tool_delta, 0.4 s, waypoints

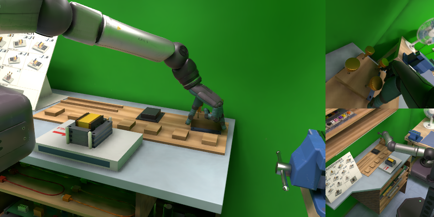R 161 325 771, 1 100 0, 98 -1 -20, 69, tips 15 -12 123, 15 102 125, 6 43 74, -10 40 66, -21 39 60. Base. Camera 361, 2 34 94, 100 -6 0

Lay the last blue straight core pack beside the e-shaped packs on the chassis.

R501500513500500500499t500500500i500504498m500500500r500501500l500500500 B500500500
